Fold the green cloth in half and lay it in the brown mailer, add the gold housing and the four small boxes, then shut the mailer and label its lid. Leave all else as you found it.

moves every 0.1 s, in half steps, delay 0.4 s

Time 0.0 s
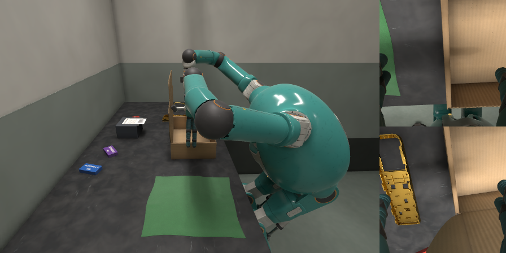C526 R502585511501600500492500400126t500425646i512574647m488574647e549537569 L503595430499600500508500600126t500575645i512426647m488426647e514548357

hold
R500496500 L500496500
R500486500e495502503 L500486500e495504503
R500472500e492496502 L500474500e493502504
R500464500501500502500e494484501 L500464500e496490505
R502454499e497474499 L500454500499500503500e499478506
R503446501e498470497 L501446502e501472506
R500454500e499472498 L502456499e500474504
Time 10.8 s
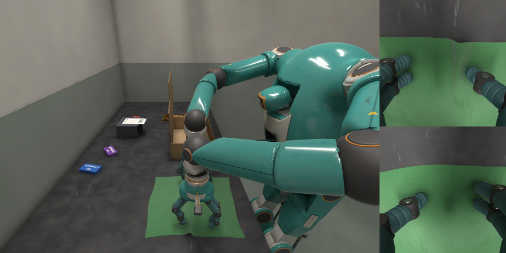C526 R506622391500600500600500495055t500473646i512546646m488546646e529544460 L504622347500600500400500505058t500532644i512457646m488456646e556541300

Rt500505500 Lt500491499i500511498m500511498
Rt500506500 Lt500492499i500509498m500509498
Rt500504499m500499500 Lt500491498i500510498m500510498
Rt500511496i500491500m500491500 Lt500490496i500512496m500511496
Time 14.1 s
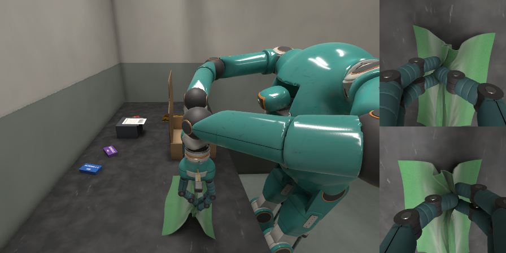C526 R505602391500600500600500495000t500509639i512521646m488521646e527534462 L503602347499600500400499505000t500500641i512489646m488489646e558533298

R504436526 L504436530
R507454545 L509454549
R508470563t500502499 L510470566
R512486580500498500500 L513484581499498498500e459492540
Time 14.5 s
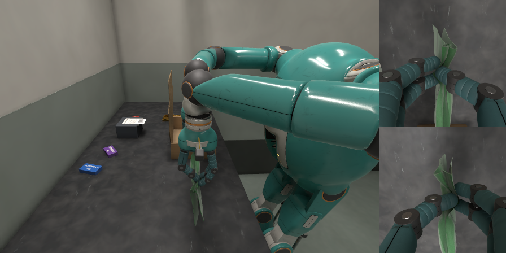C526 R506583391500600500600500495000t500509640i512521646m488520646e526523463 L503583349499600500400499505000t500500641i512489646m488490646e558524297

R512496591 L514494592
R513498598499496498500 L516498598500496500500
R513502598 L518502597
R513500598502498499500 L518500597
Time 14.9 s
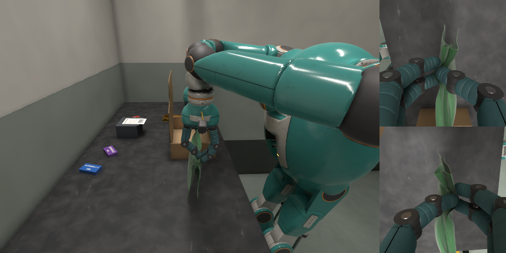C526 R507574402500600500600500495000t500509640i512521646m488520646e525517473 L506574361500600500400500505000t500500641i512489646m488490646e553521302

R513500598502498499500 L516500598502498499500
R515500597502498499500 L516500598
R515502597502498499500i500493498 L518502597500498500500
R513502598502498499500 L517502596500496500500
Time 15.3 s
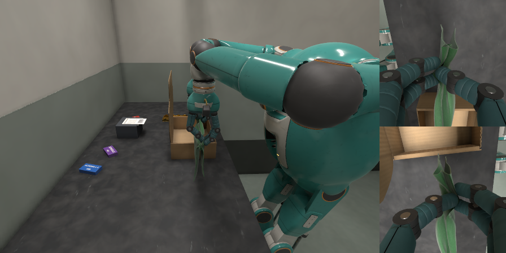C526 R510573423500600499600500497000t500509640i512521646m488520646e527517495 L509573382500600499400500503000t500500641i512489646m488490646e543521313

R513500598502496499500 L515500597
R513500598i500493498 L516500598
R513500598500498500500 L518500597501498502500
R513500598500498500500 L518500597501496502500
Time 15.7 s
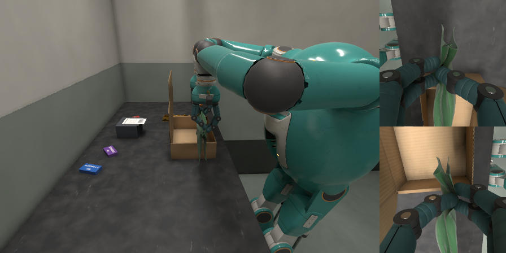C526 R513573445500600500600500499000t500508640i512520646m488520646e534517515 L513573404500600499400500501000t500500641i512489646m488490646e534521330

R514500599502498499500 L518500597
R514500599502498499500 L516500598502498499500
R515500597 L515500597
R510500574500498500500 L513500574500498500500
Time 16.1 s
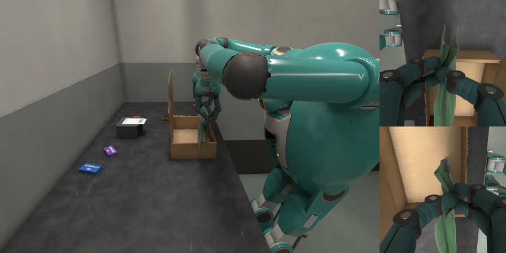C526 R516573466499600499600501501000t500509640i512520646m488520646e546516533 L517573425500600500400500499000t500500641i512489646m488490646e528521349

R505500535 L508500535
hold
R498500497502500499500
R499500498
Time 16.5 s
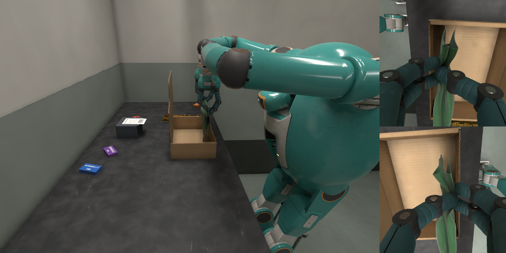C526 R519573488500600500600500502000t500509640i512520646m488520646e563514547 L521573447501600500400501497000t500500641i512489646m488490646e528521370

hold
hold
hold
hold
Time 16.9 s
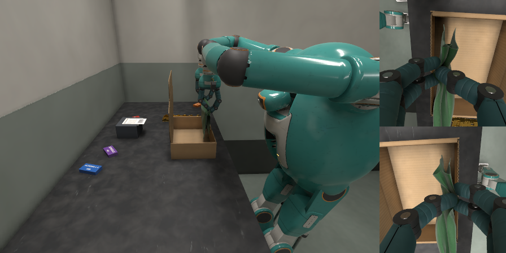C526 R519573490500600500600500503000t500508640i512520646m488520646e567513549 L521573449500600500400500497000t500500641i512489646m488490646e528520375

hold
hold
hold
hold
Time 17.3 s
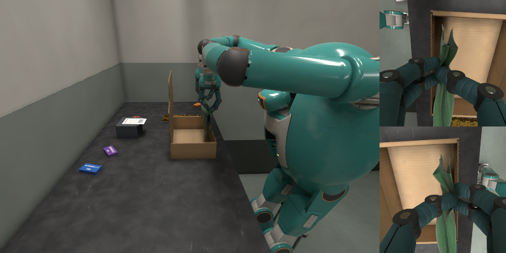C526 R520574490500600500600500503000t500509640i512520646m488520646e567513549 L521573449500600500400500497000t500500641i512489646m488490646e528520375

R503532501 L502532499
R504566502e500514504 L503564498
R504580502 L506580499
R504574502 L503576498
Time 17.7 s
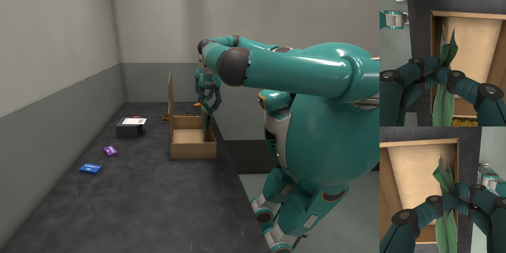C526 R520574490500600500600500503000t500509640i512520646m488520646e567513549 L521573449500600500400500497000t500500641i512489646m488490646e528520375

R501572502499500503500 L499572498500502504500
R492566502500500507500 L493566500500502507500
R478556502499500514500 L478556499501500513500
R465546500498500520500 L463546497500500519500
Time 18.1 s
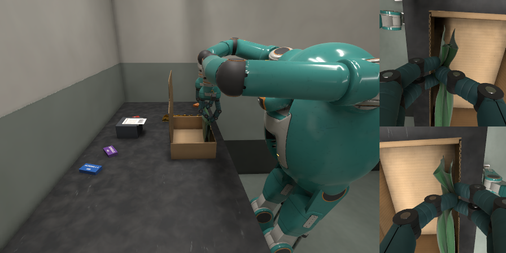C526 R520587490500600500600500503000t500508640i512520646m488520646e566516549 L522587448500600500400500497000t500500641i512489646m488490646e528527374

R455540500500500523500 L456540497500500523500
R452538499500500523500 L454540498499500524500
R454536498499500524500 L454538498499500524500
R455534500499500524500 L454536498500500523500
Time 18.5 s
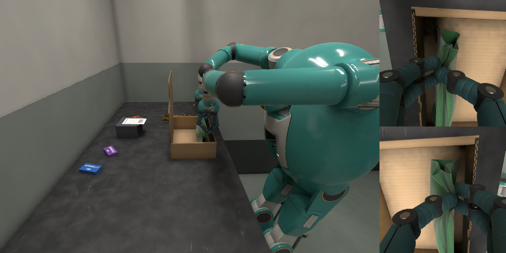C526 R517601490493600499600507503000t500509640i512520646m488520646e565523549 L518600448493600500400493498000t500500641i512489646m488490646e528534374

R458532500499500522500 L460534499501500521500
R462532500500500519500 L462530500500500519500
R464530499500500519500 L463530497498500520500
R468528498500500519500e495520496 L468530498500500519500t500495498
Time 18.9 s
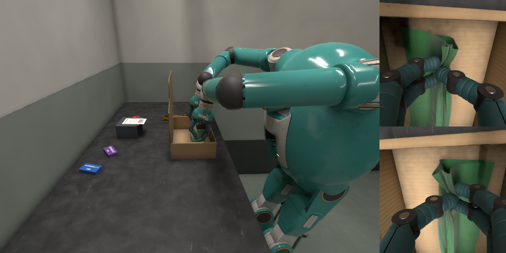C526 R506609490475597499597525502000t500509640i512520646m488520646e563528549 L507609448475597499403475498000t500500641i512489646m488490646e529536375

R481518500498500513500t500497500i500495498m500495498 L481518500500500512500t500501500i500505498m500504498
Rt500484504i500498500m500498500 Lt500512503i500497500m500496500
Rt500473506i500500501m500500501 Lt500520504i500491500m500491500
Rt500473505m500502501 Lt500520504i500490501m500490501
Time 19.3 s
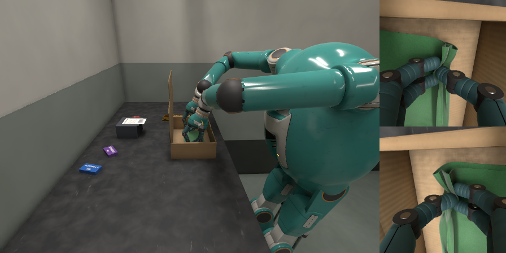C526 R497616490461592499592539502000t500508640i512520646m488520646e562535548 L499616448461592499408461498000t500500641i512489646m488490646e529539377

Rt500483502 Lt500513502
Rt500493500 Lt500505501m500497501
L500500500i500499500m500499500
hold
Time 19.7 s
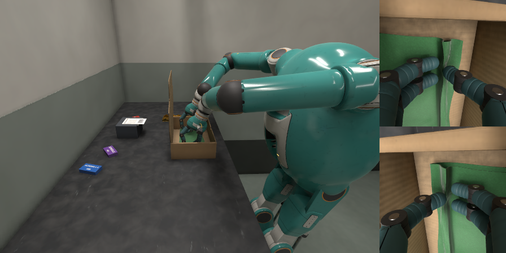C526 R496617490458591498591542502011t500491645i512519646m488519646e561536547 L497617448458591499409458498010t500513644i512485646m488485646e530541378

hold
R514456501 L514456501
R529412501t500496500i500504500m500504500 L528412499t500504500i500496500m500496500
R536400501501500494500t500487500i500512500m500512500 L529402489t500512500i500487500m500488500e492434479
R540416501501500486500t500480500i500520500m500520500 L526422474499500498500t500520500i500480500m500480500
R542436503502500473500t500475500i500526500m500525500 L512448448499502494500t500525500i500474500m500474500
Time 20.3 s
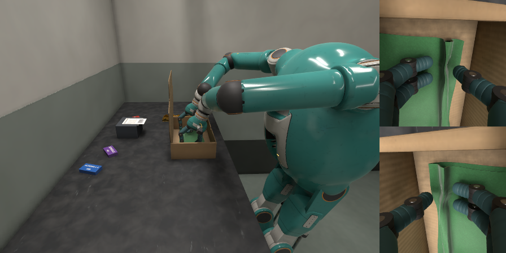C526 R496617490458591498591542502024t500479646i512520647m488520647e561536547 L497617448458591499409458498024t500521646i512480646m488480647e530541378

R545458505503500458500t500477500i500524500m500523500 L501474422499504491500t500523500i500477500m500476500
R549472503502500450500 L492490404499506491500
R549478503502500450500i500508499 L491498398498506492500
R532488502501500467500 L490500396498506492500
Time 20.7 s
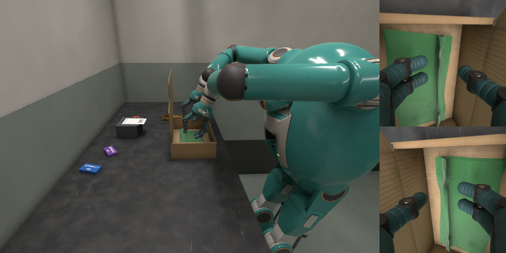C526 R503598490462592499592538502044t500469646i512529647m488530647e567524551 L503598445458591499409458498043t500531646i512470647m488471647e528528373

L490502396499506491500m500499500
L490502393498506489500e526486402
Re499494498 L490500393498506489500e534482406
L490500396499506491500e539486410
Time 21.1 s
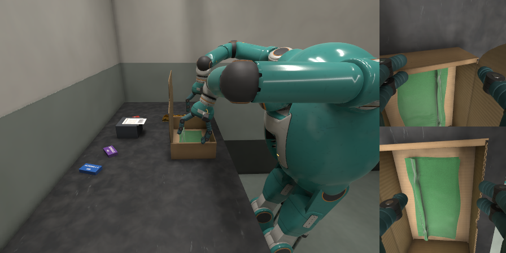C526 R515591491495600500600505503088t500447646i512552647m488551647e565520549 L502595425463593500407463502088t500553646i512448647m488448647e527525352

L490500396499506491500
L489504394499506491500
L487498395498506492500
L490500396498506492500
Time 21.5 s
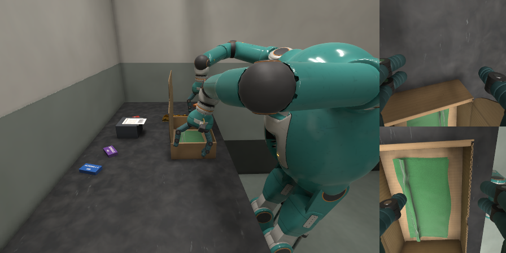C526 R516590491500600500600500503089t500446646i512553646m488552647e564520548 L500595402470595501405470507089t500554646i512448647m488447647e533523330

L490502396499506491500
L490502393499506491500e549486451
L490500396499508491500
L490500396498508492500
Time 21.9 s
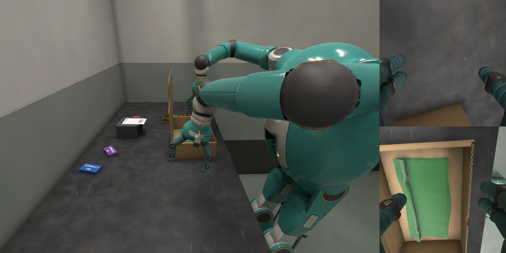C526 R516590491500600500600500503090t500446646i512553646m488552647e564519548 L498595378476597501404476512089t500554646i512448647m488447647e543521312

L489502394498506492500
L489500394499506491500
L489500394499506491500
L489502394498506492500
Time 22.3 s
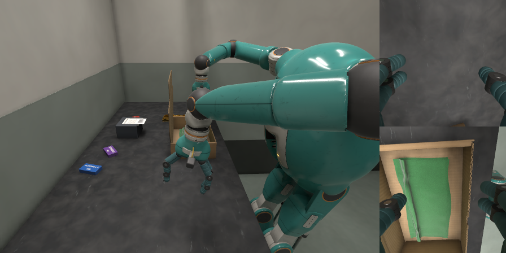C526 R516590491500600500600500503090t500446646i512553646m488552647e564519548 L496595355483598502403483517089t500554646i512448647m488447647e554519301

L490502396498506492500
L490500396498508492500
L489500394498508492500e502502499
L489502394498506492500e493504504
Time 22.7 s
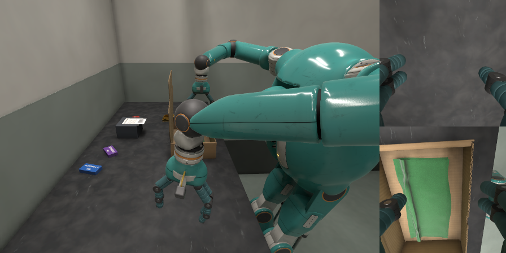C526 R516590491500600500600500503090t500446646i512553646m488552647e564519548 L493596332490599502403489522089t500554646i512448647m488447647e562519295

L490500403498506492500
L497502441
L497500480
hold
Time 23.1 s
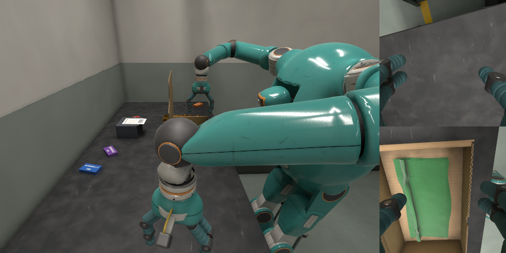C526 R516590491500600500600500503090t500446646i512553646m488552647e564519548 L492596311495600501404495526089t500554646i512448647m488447647e565520293

hold
hold
hold
B502498497
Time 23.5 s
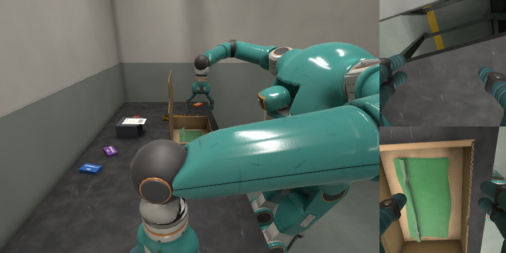C526 R516590491500600500600500503090t500446646i512553646m488552647e564519548 L490596295500600500404500529089t500554646i512448647m488447647e563521294

B506494488
B512489475
B518483462
L496502505 B524477451
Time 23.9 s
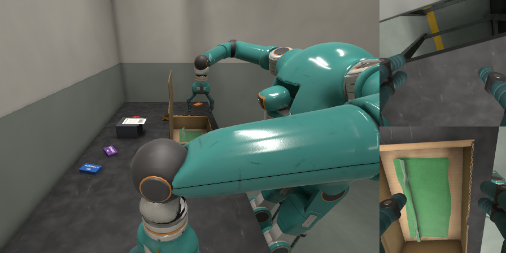C526 R516590491500600500600500503090t500446646i512553646m488552647e564519548 L490596295500600500404500529089t500554646i512448647m488447647e563521294

B528473441
B531469434
B533466429
L501498502 B534465426
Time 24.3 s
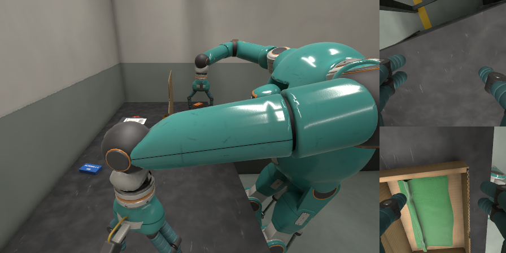C526 R517590505500600500600500494090t500446646i512553646m488552647e568519556 L473596312499600500407499538089t500554646i512447647m488447647e550521302

B533465426
B532467429
L502498499500500500500 B531469433
B528472440
